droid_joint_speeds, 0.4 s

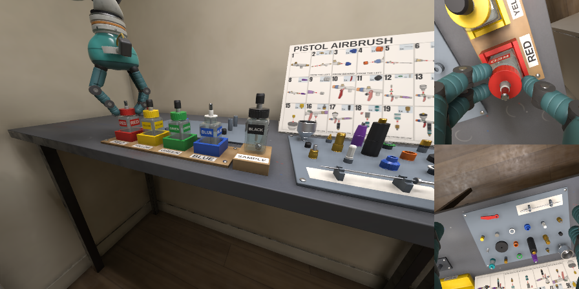R joints 147 71 -74 120 129 -98 -5, 352 -119 260, 0 0 -100, 0 100 0, 126, tips 0 -75 146, 12 74 147, -12 74 147. L joints 143 127 -111 127 -81 90 -164, 342 439 81, 0 0 -100, -98 21 0, 29, tips 0 23 145, 12 -23 147, -12 -23 146. Torso joints 360. Base. Head 34 20. Camera 169 53 121, 77 53 -35, 56 -83 0

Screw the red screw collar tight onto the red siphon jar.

[0.00, 0.00, 0.00, 0.00, 0.00, 0.00, 0.00, 0.00, 0.000, 0.000, 0.000, 0.000, 0.000, 0.000, 0.000, 0.000, 0.000, -0.12, -0.01, 0.11, 0.01, 0.03, -0.03, 1.22, 0.70, 0.000, 0.009, 0.000, 0.000, -0.005, 0.000, 0.000, -0.004, 0.000, -0.001, 0.000, 0.000, 0.000, 0.00, 0.00]
